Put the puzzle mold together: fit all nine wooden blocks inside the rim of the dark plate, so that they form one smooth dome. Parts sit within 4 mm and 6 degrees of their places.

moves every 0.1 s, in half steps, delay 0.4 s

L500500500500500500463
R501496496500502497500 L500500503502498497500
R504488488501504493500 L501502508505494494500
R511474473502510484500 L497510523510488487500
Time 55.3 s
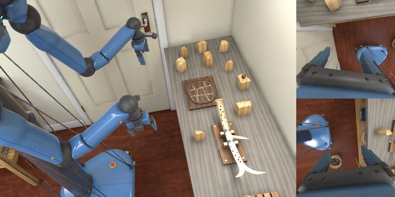C550 R455735393508599510599491513094e382702355 L456735516507600505479506402094e387699471

R516456457503514477500 L497518543516480477500
R522440441504518470500 L494528562520470468500
R526430429506520464500 L492536581522464459500
R526434429507520465500 L491538585521464458500
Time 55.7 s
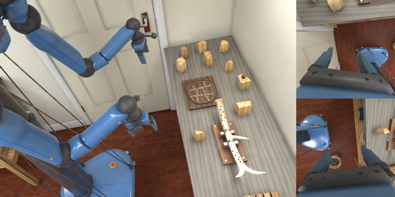C550 R456733391512599511599487510094e381702355 L456735517510599508483509402071e386699471

R523444439508516471500 L495538577517468462500
R516468457505512481500 L503532554511478473500
R511494476503508487500 L509526527507488485500
R506506489 L510516510
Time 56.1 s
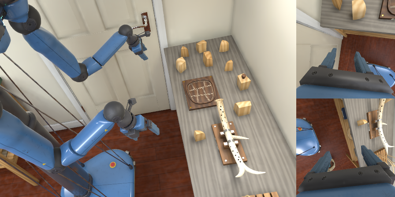C550 R462717376540591512592461493094e372704349 L455743535534590529514526404057e375702466

hold
R500502500 L500500500
hold
hold
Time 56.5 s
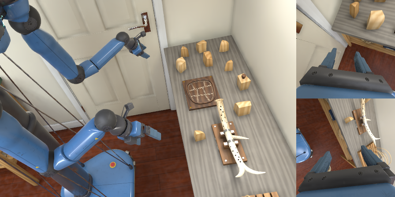C550 R465714369550586511586451487094e368704348 L456749542541583538528528408057e373703465

B502501498
B506503493
B512505487
B517507481
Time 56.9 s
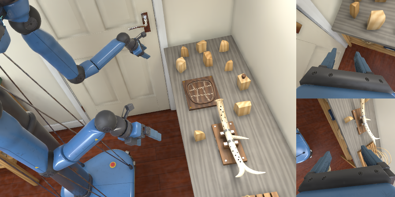C550 R465714369550586511586451487094e368704347 L456749542541583538528529408057e373703465

B523510475
B527512469
B531513465
B534514462
